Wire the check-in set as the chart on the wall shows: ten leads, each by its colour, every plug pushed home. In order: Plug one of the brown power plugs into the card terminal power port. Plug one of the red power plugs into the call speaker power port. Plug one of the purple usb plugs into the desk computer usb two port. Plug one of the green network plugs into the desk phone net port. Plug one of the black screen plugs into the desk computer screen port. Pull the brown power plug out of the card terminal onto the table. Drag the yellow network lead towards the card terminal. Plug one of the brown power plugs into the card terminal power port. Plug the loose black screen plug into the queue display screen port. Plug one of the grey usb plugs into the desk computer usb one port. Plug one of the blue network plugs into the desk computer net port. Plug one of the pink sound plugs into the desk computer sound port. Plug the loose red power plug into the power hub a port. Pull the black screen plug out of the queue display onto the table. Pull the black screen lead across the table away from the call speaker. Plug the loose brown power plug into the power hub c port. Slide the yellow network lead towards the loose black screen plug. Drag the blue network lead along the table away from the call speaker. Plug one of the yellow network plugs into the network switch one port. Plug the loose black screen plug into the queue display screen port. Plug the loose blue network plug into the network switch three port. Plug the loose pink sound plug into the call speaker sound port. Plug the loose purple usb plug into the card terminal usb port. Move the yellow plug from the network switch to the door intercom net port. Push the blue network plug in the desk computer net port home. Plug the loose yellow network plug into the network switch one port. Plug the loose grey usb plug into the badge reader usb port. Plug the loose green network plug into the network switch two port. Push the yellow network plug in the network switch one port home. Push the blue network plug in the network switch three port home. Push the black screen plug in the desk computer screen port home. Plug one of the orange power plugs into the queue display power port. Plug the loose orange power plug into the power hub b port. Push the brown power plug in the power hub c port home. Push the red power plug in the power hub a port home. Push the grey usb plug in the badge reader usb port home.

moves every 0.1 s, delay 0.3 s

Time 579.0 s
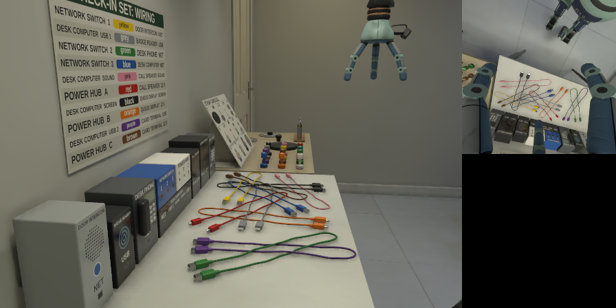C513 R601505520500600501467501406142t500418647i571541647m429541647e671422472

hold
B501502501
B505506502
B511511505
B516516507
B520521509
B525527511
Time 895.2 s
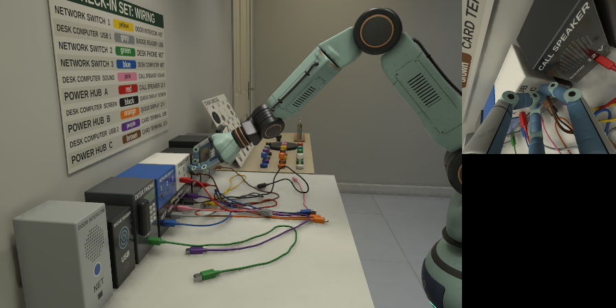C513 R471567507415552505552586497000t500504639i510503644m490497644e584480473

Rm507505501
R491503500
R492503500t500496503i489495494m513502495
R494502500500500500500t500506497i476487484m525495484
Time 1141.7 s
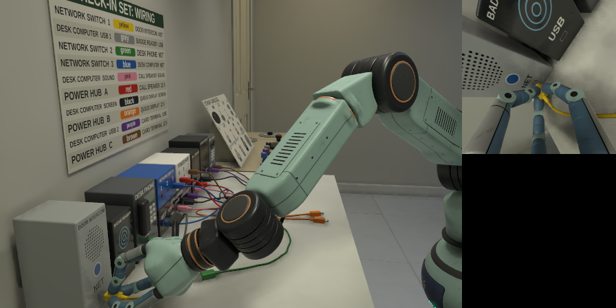C513 R453585383416552517550586490007t500495644i512507646m487507646e565507416

Rt501511494i471489480m528489481
R497500501t501511494i470489479m529489480
R496500501t501510494
R495500501t501510494i472490480
R493500501t501509494i472490481
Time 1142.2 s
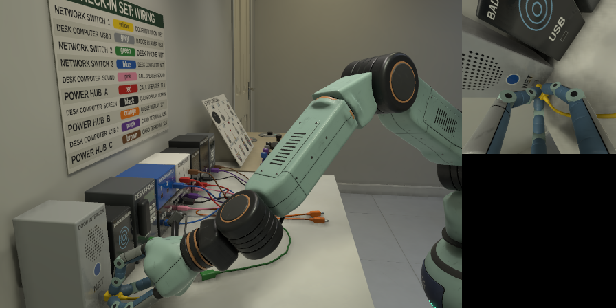C513 R452585383416552517550586490006t500496644i512507646m487507646e565508416

R493500501t501509495
R492500502
R491500502t501508495
R491501502t501508496
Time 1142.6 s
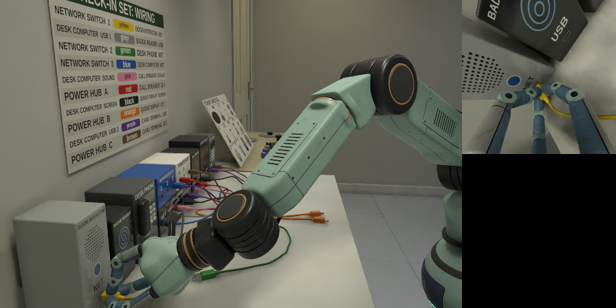C513 R451585383416552517551586490006t500497643i512507646m487508646e564509416

R491502502t501508496
R492501502t501507496
Rt501507496
R493501502t500513491i475484483m524485483
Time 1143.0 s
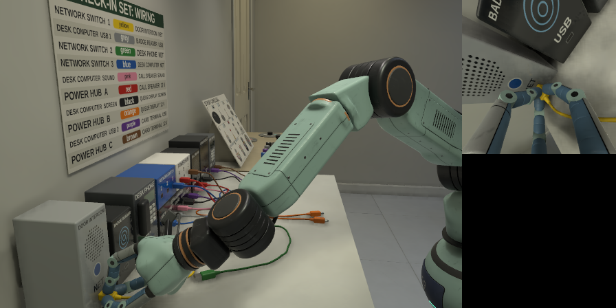C513 R450585383416552517551586490006t500498643i512508646m488508645e563510416

R496501501i475484482
R498501501
R500502501t500511492i475488483m525487483
hold
hold
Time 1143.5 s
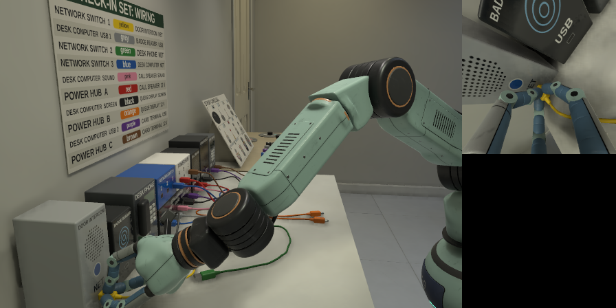C513 R450585383416552517551586490004t500499642i512506645m487507645e563509416

Rt500509494i480492488m520491488
R499501500t500503498i493497497m507497497
Rt500499500i501500500m499500500
Rt500497500i502501500m497501500
Rt500495500i504502500m496502500
Rt500483502i508506500m491506500
Rt500480503i508507500m493506500
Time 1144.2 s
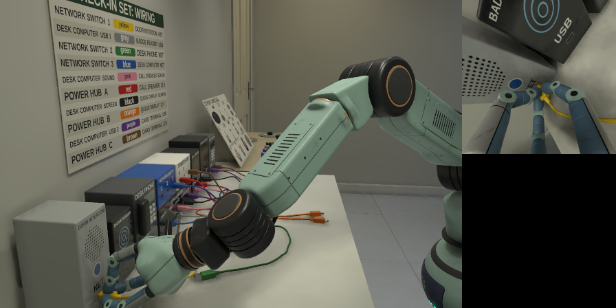C513 R450585383416551517550586490007t500497643i514506646m486507646e564509416

Rt500487503i503504501m498502501
hold
R500499501t500494504m502499501
R501499500t500493504
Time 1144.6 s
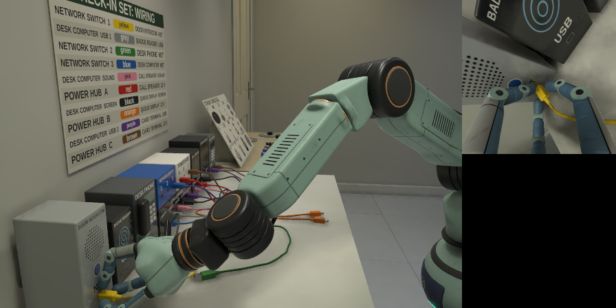C513 R450585383416552517551586490029t500482644i521511646m478512646e563509416

R502499500t500492504
R504498500t500492503
R507496499t500492502
R510494498
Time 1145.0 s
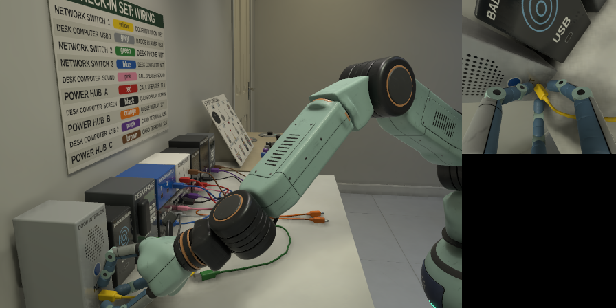C513 R450585383416552517550586490028t500480646i520512647m480511647e564509416

R512491497t500500499
R514486498t500505498i498499499m502499499
R519482502t500509497i494496497m507497497
R524480508500500499500t500502500i499500500m501500500
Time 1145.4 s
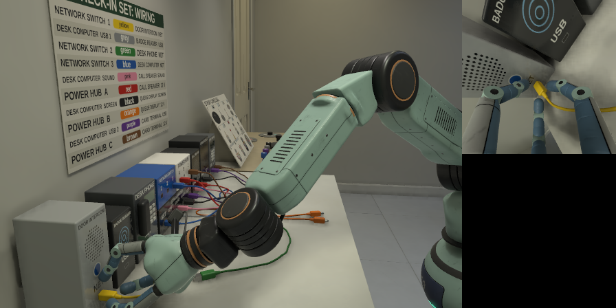C513 R454583382416551517550586490034t500472648i520512647m480511647e566505416

R527480521500500498500t500504498i495497498m505497498
R527481535500500498500t500499500i502501501m497501501
R525485548499500497500t500500501i502501501
R522489556
